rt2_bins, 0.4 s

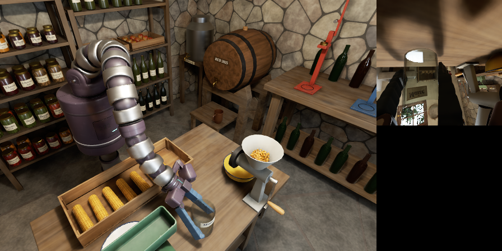R 773 93 46, 67 38 -64, -49 87 1, 98. Camera 1051 -277 820, -58 54 -60, 68 74 1

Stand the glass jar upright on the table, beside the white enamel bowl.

0 128 128 128 128 128 128 1
